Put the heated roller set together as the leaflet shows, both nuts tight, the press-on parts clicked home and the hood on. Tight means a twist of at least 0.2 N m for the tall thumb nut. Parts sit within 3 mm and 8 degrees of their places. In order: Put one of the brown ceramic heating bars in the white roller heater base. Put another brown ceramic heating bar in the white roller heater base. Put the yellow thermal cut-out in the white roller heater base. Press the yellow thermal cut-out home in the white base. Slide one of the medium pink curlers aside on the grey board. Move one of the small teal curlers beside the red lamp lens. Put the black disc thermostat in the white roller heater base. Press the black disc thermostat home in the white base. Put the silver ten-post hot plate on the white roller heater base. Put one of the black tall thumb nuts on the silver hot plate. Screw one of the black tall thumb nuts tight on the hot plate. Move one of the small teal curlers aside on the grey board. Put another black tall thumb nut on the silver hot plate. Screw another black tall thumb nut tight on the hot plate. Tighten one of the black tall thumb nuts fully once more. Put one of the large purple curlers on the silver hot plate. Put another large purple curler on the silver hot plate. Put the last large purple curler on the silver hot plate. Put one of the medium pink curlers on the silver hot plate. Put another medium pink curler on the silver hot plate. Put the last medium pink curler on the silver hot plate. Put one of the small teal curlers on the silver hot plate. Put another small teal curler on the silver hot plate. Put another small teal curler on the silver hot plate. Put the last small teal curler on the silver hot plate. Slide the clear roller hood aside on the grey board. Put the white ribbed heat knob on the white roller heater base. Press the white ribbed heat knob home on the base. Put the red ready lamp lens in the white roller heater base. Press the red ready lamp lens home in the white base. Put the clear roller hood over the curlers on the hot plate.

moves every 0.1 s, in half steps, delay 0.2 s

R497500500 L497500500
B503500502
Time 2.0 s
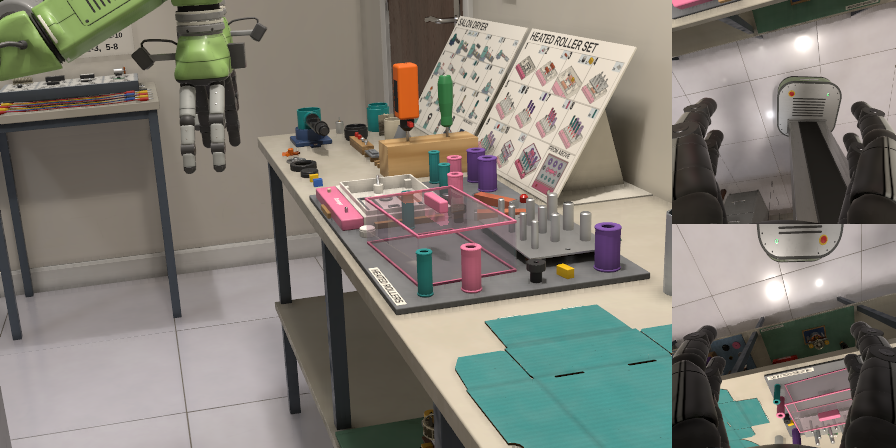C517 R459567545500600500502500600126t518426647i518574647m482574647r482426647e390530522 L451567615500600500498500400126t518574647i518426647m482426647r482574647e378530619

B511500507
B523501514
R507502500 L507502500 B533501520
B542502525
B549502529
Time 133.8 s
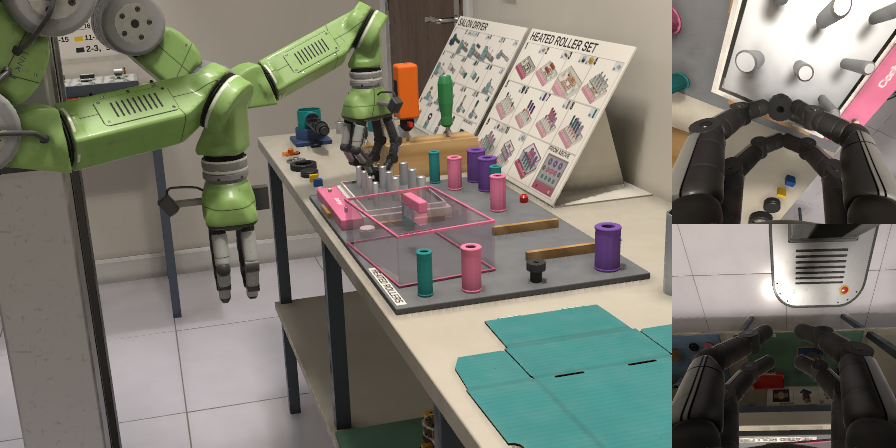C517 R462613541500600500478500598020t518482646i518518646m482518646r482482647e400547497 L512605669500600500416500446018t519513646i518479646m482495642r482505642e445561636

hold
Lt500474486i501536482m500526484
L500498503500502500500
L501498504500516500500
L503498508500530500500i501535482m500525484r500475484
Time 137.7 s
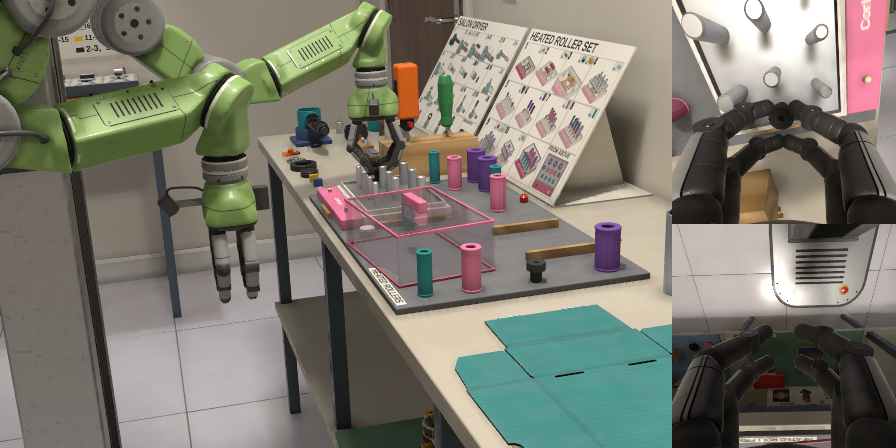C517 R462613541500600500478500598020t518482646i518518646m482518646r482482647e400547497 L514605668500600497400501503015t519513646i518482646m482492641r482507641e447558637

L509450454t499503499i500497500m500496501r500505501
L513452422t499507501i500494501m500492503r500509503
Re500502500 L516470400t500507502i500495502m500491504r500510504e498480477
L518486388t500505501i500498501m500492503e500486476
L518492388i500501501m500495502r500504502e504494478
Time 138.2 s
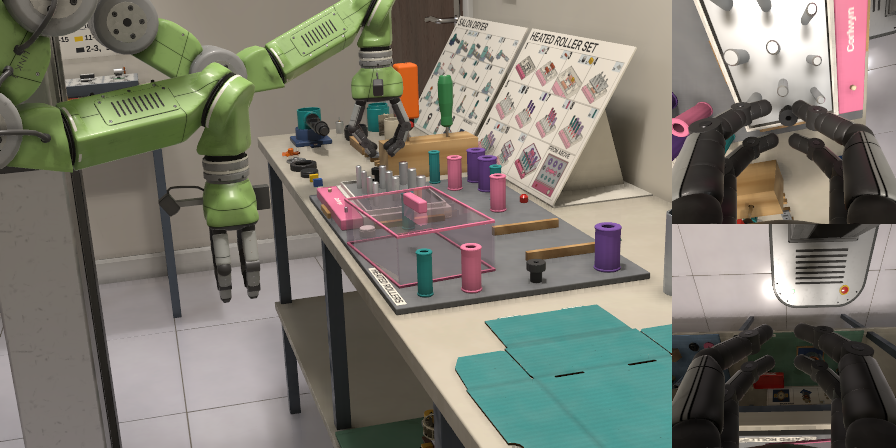C517 R462613541500600500478500598020t518482646i518518646m482518646r482482647e400547497 L517594657501600499400501503024t518518646i518478645m482484643r482517644e447553634

L519494390500502500500e508494477
L519494390t500501500m500499501e517494476
L520496397e521498478
L516504410e519502479
L511510433m500501500
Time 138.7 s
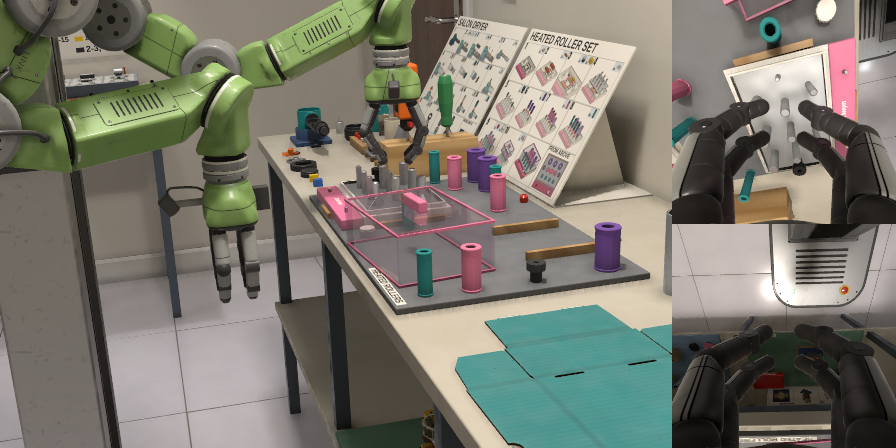C517 R462613541500600500478500598020t518482646i518518646m482518646r482482647e400547497 L522592630500600501400500504028t518521646i518478647m482477646r482522646e449552629

L505520467
L503520490
L500510500
hold
hold
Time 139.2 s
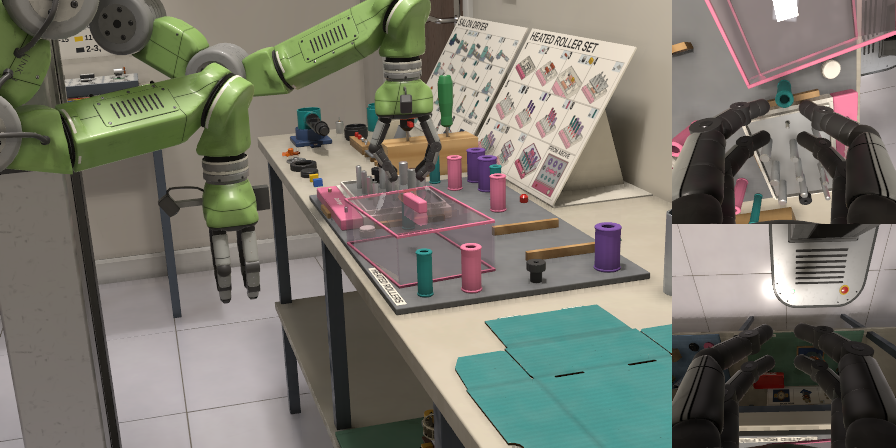C517 R463613541500600500478500598020t518482646i518518646m482518646r482482647e400547497 L525596615500600500400500504028t518522646i518478647m482478647r482522646e452554625

L498500501
hold
hold
L500500503
L501500504
L500500503
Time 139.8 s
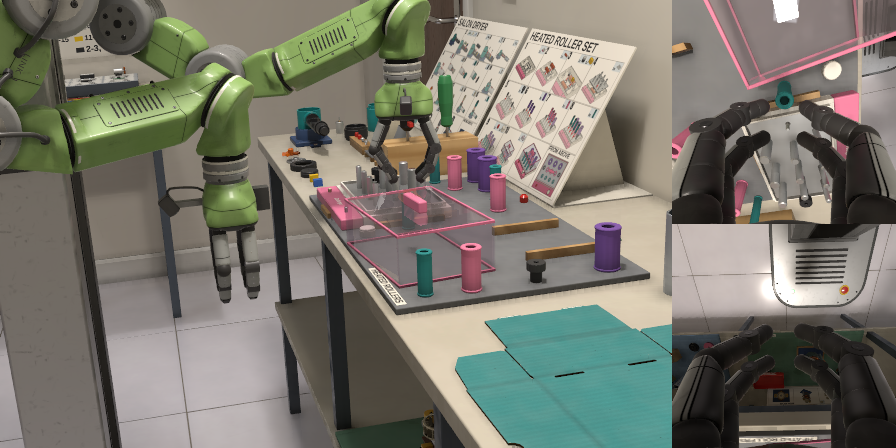C517 R462613541500600500478500598020t518482646i518518646m482518646r482482647e400547497 L525596615500600500400500504028t518522646i518478647m482478647r482522646e452554625

hold
hold
L499510498
L499520498
L499526498
L500526500t500498500i500503500m500503500r500498500
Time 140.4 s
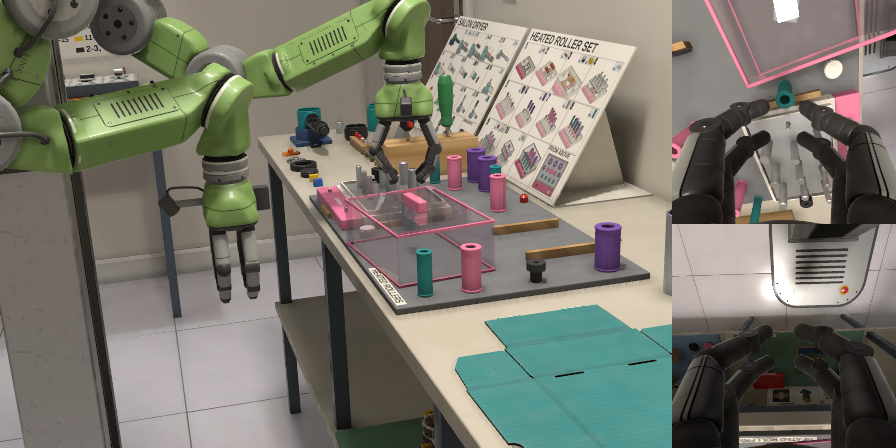C517 R462613541500600500478500598020t518482646i518518646m482518646r482482647e400547497 L525598615500600500400500504028t518522646i518478647m482478647r482522646e452555625

L498520501t500496500i500505500m500505500r500496500
L498512501t500496500i500505500m500505500
Lt500496500i500505500m500504500r500496500
Lt500499500i500502500m500501500r500499500
Lt500491496i500514494m500514494r500487495
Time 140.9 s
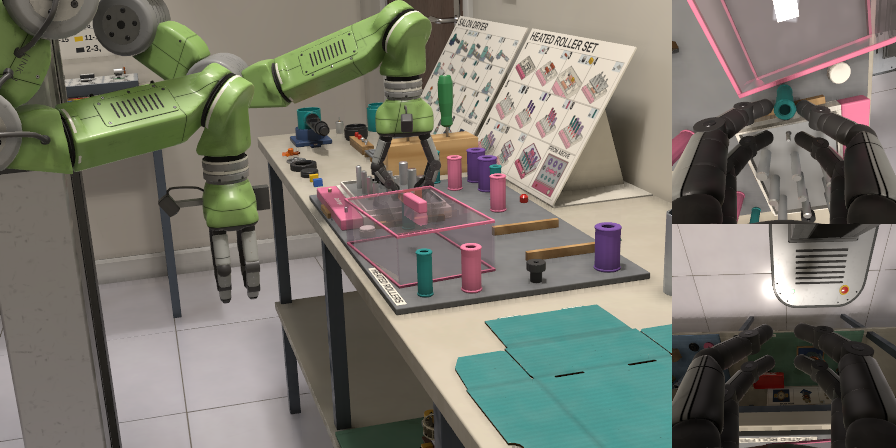C517 R462613541500600500478500598020t518482646i518518646m482518646r482482647e400547497 L525603615500600500400500504020t518518646i518482647m482483647r482519646e451558625

Lt500482492i500526487m500525488r500475489
Lt500480491i500529485m500526486r500474487
L498498501t500482492i500526487m500514492r500485492
L500482503t500483493i500524489m500513494r500487494
L505464506t500484493i500522490m500511495r500489495
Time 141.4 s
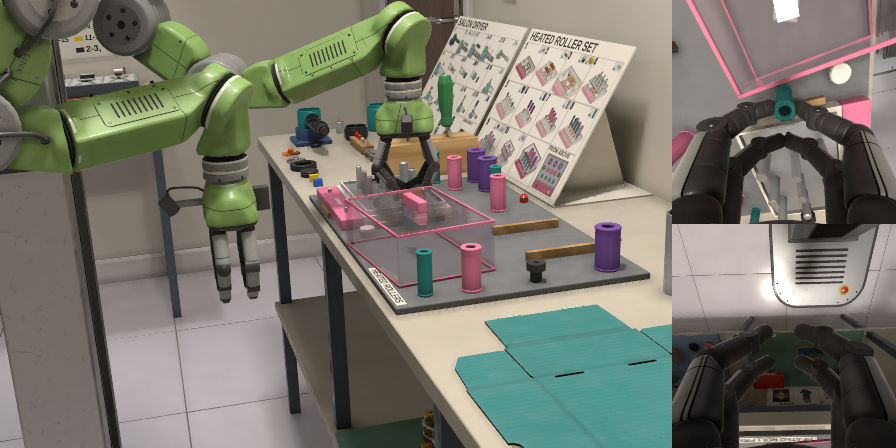C517 R463613541500600500478500598020t518482646i518518646m482518646r482482647e400547497 L525603615500600500400500504015t518516646i518485646m482495641r482506642e451558625

L524452522t500485494i500521491m500510496r500491496
L546448541t500487495i500520492m500508497r500492497
L573466543i500519493m500507497
L591492531t500488495i500518493m500506497r500493497
L591510493t500489496i500516494m500505498r500495498
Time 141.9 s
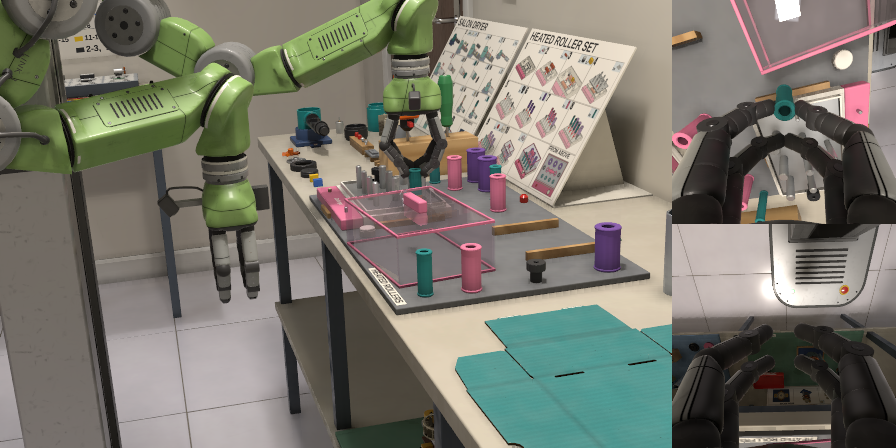C517 R462613541500600500478500598020t518482646i518518646m482518646r482482647e400547497 L532592621500600500400500504015t518516646i518485646m482495642r482507643e461551627

L582520456t500490496i500515494m500504498r500496498
L558530444t500491497i500514495m500503499r500497499
L534538448i500513495m500502499r500498499
L514536468t500491497i500512495
L502528489t500492497i500511496m500501499r500499499
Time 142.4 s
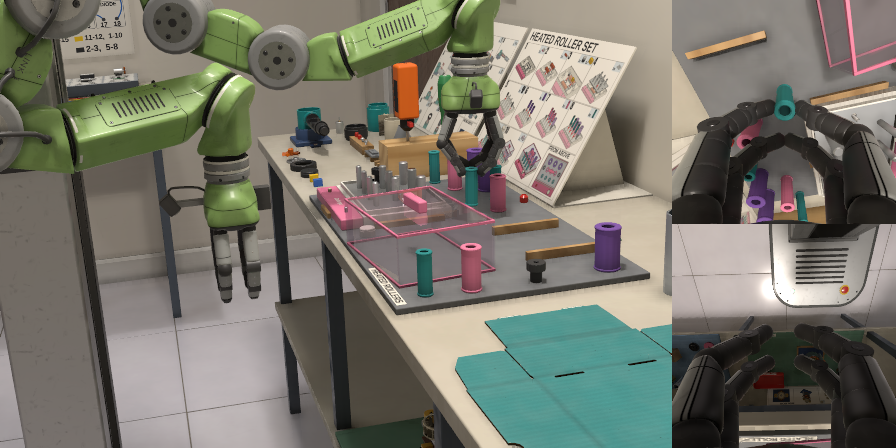C517 R463613541500600500478500598020t518482646i518518646m482518646r482482647e400547497 L553597616498600500400498504016t518516646i518485646m482495643r482507643e478547624

L496516498m500501500r500499500
L497506500i500510496
Li500511496
hold
hold
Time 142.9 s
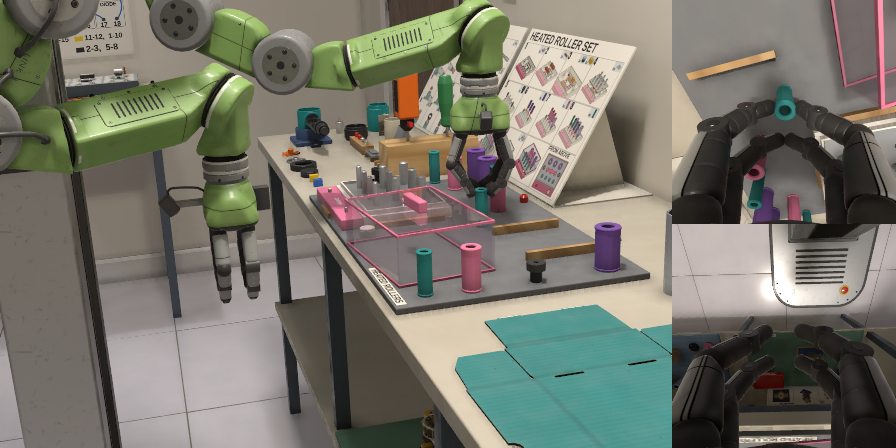C517 R463613541500600500478500598020t518482646i518518646m482518646r482482647e400547497 L555603612500600500400500504016t518517646i518484646m482494643r482508644e479549622

Lt500493498i500509497m500500499r500500499
Lm500499500
Lt500494498r500501500
Lt500493497
hold
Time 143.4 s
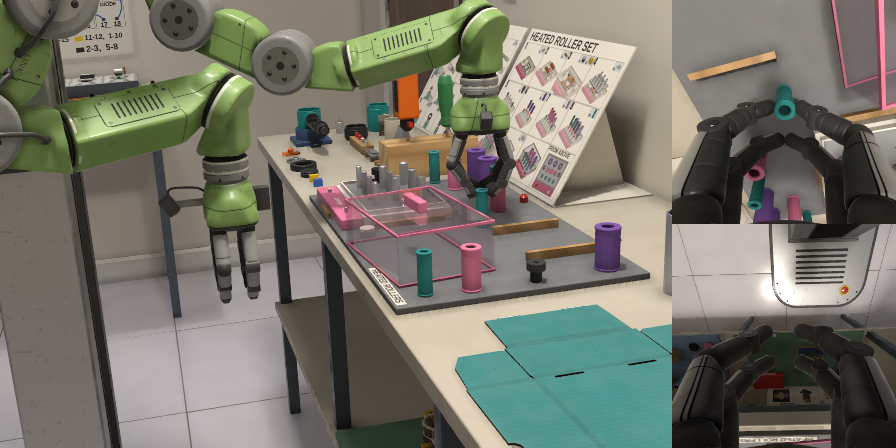C517 R463613541500600500478500598020t518482646i518518646m482518646r482482647e400547497 L555603612500600500400500504016t518517647i518484646m482493643r482508643e479549622

Lm500501500r500499500
Lt500492497i500511496m500502499r500498499
Lt500496499i500506499m500501500r500499500
Lt500500501i500501500m500499500r500501500
R507496503t500494500i500506500m500506500r500494500 L497488502t500501500i500499500m500498500r500502500
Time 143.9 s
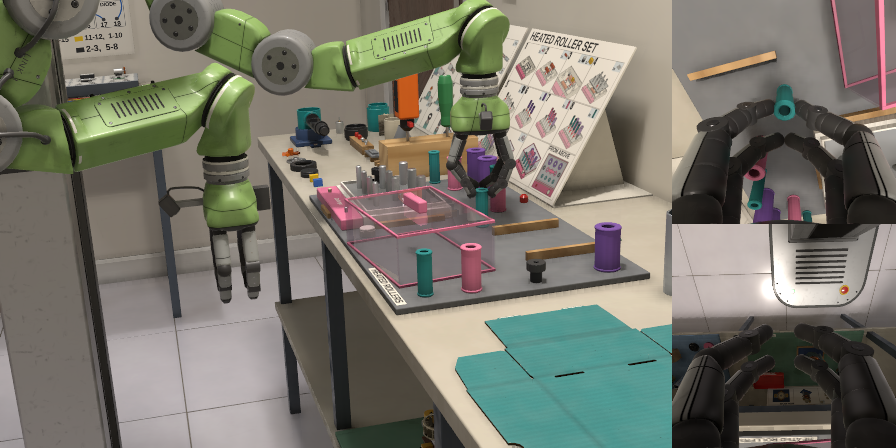C517 R463613541500600500478500598020t518482646i518518646m482518646r482482647e400547497 L555603612500600500400500504016t518516646i518484646m482493643r482508643e479549622

R522488506 L494472502t500502499i500498499m500497500r500503500
R544478510 L477458506t500502499i500498499m500497500r500503500
R568468515 L448452513t500503500i500497500m500497501r500503501
R586460520 L418464520m500494501r500505501
R594456521 L400484522t500501500i500498500m500492502r500507502
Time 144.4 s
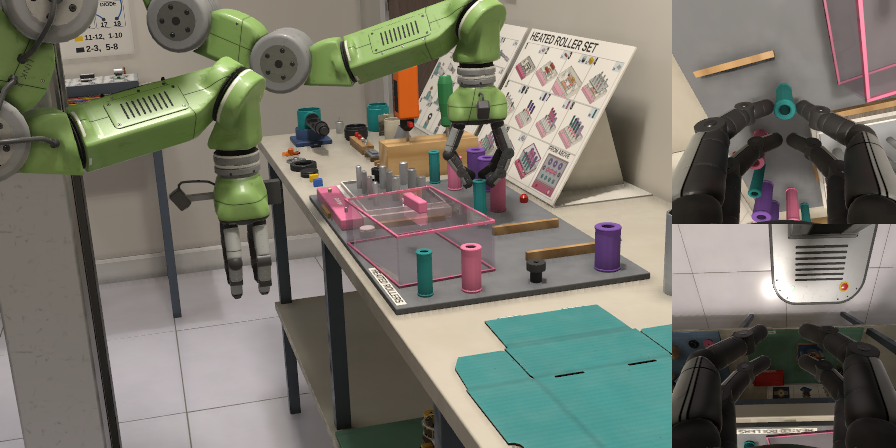C517 R468611542500600501478499598030t518477647i518523646m482523646r482477647e401551505 L553598612500600500400500504021t518519646i518482646m482491643r482511643e477549622

R596456520 L394500524m500492502r500507502
R597456519 L392508524i500499500m500494502r500505502
R597456519 L392510524m500496501r500503501
R596456520499500498500 L393510525m500497501r500502501
R596454520 L393508525
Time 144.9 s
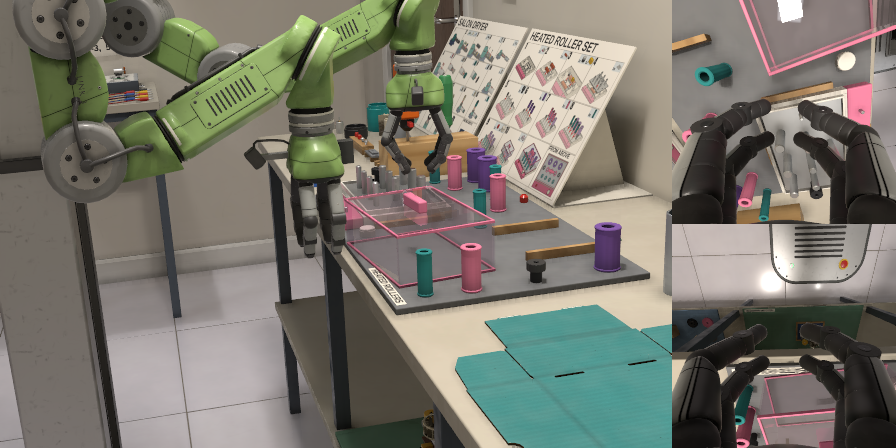C517 R496599548499600501478499598031t518476646i518524646m482524646r482476647e431561526 L524594619501600499400501504026t518521646i518479646m482481646r482519646e448555627

R594454521 L392508524
R596454520 L390510525
R596458517 L390510525
R599470510 L392512524e388478499
R603490500 L393516523
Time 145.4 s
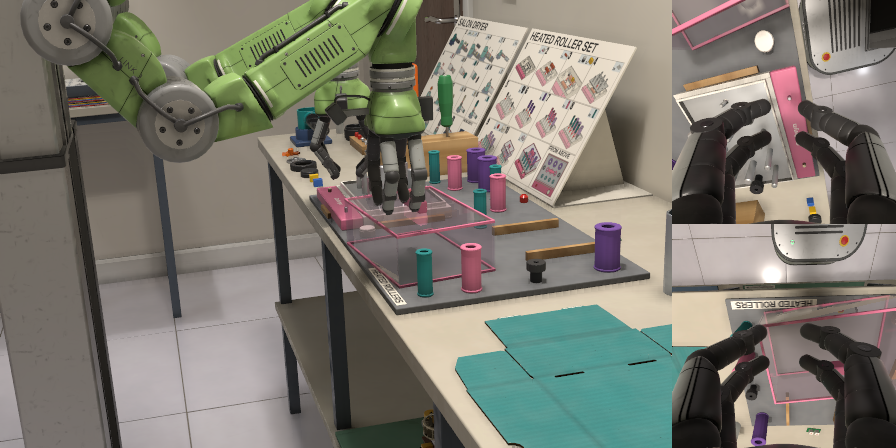C517 R520588553499600500478500598031t518476646i518524646m482524646r482476647e452553533 L498595625501600499400501504026t518521646i518479647m482479646r482521647e425557629

R603510485 L394522520
R597530474e570482504 L394530514e395504487
R593540468 L397538505
R591546462 L398542495501500502500
R578548468e555502495 L404540490
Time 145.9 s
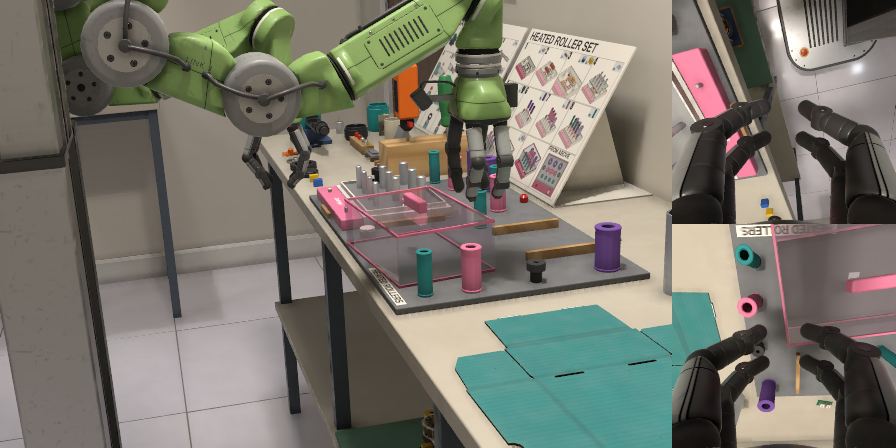C517 R548587552498600500478499598031t518476646i518524646m482524646r482476647e477547537 L470600631501600499400501504026t518521646i518479647m482479646r482521647e394554626

R558554478 L420534488
R537552486 L439528490
R515540494 L458520493
R502526499 L475512496
R500512500 L489502498
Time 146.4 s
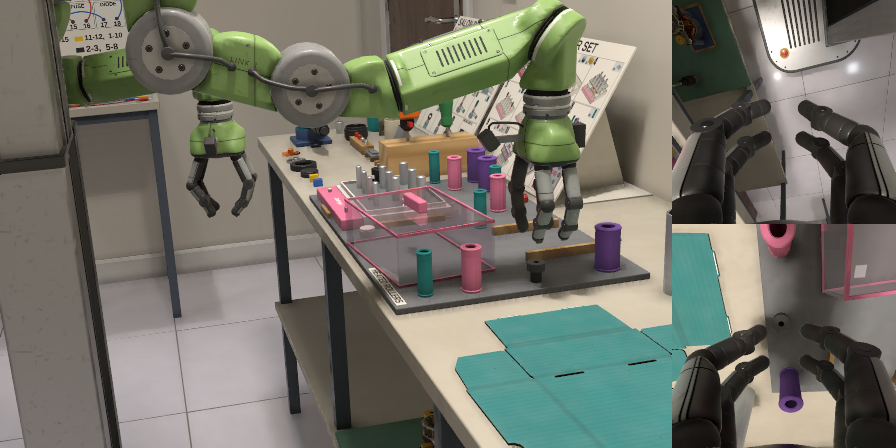C517 R567602544498600500478499598031t518476646i518524646m482524646r482476647e492547536 L446611628500600500400500504026t518521646i518479647m482479646r482521647e368545629

hold
L499500498
R497500500
hold
hold
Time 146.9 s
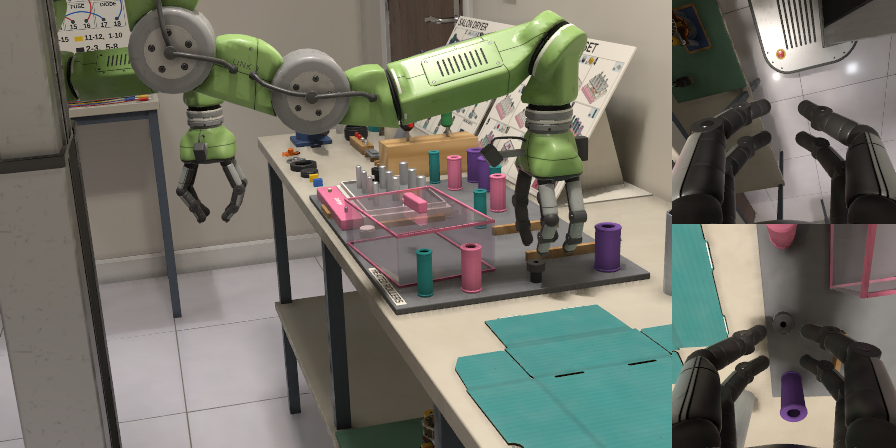C517 R567604544500600500478500598031t518476646i518524646m482524646r482476647e491548536 L444612628500600500400500504026t518521646i518479647m482479646r482521647e367544630

hold
hold
L499500498
hold
hold
hold
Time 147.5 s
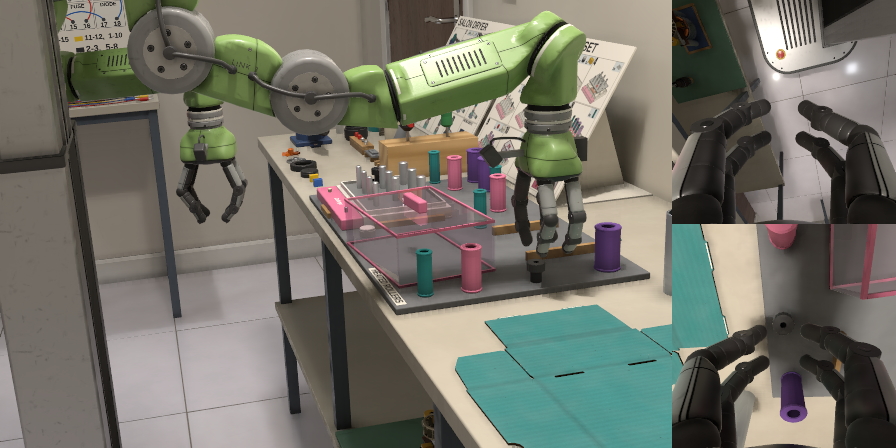C517 R567604544500600500478500598031t518476646i518524646m482524646r482476647e491549536 L444612628500600500400500504026t518521646i518479647m482479646r482521647e367544630

R500510500
R503520500
R502526499
R500526500t500503500i500497500m500498500r500503500
R497520500t500505500i500495500m500496500r500505500
